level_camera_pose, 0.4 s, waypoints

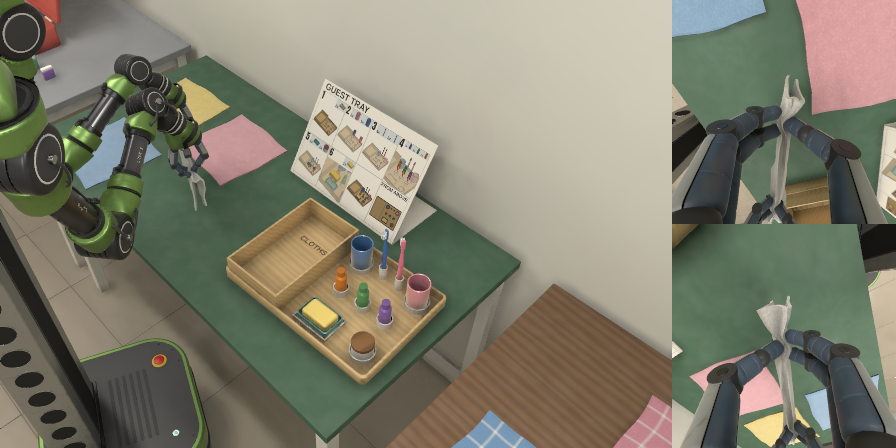R -382 1133 1287, 0 100 0, -93 0 -38, 2, tips 0 -9 143, 12 9 145, -12 11 146. L -446 1132 1444, 1 100 0, 92 -1 38, 2, tips 0 9 143, 12 -11 145, -12 -9 145. Base. Camera 1312, 0 72 69, 100 0 0
R404783572500600500407500462002t500500500i500500500m500500500 L389783611501600500592499538002t500500500i500500500m500500500 B500500500

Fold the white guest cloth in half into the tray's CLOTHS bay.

R404783572500600500407500463000t500510496i500492496m500491496 L389783611501600500593499538000t500490495i500509496m500508496 B493562368
